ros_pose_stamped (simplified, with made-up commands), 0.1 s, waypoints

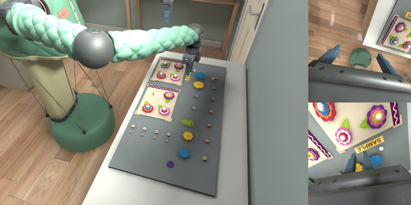R 833 -112 60, 0 0 -100, 30 95 0, 21. L 668 178 208, 0 0 -100, 0 -100 0, 110. Camera 839 -1006 739, -14 68 -72, 98 21 0
right_pose: {position: {x: 0.8325, y: -0.1116, z: 0.0601}, orientation: {x: -0.151, y: -0.989, z: 0.001, w: 0.000}}
right_gripper: {position: 0.0215}
left_pose: {position: {x: 0.6682, y: 0.1781, z: 0.2079}, orientation: {x: 1.000, y: 0.000, z: 0.000, w: 0.000}}
left_gripper: {position: 0.1100}

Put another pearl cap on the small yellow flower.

right_pose: {position: {x: 0.8607, y: -0.0491, z: 0.0549}, orientation: {x: -0.129, y: -0.992, z: 0.001, w: -0.001}}
left_pose: {position: {x: 0.6683, y: 0.1787, z: 0.2077}, orientation: {x: 1.000, y: 0.000, z: -0.001, w: -0.001}}
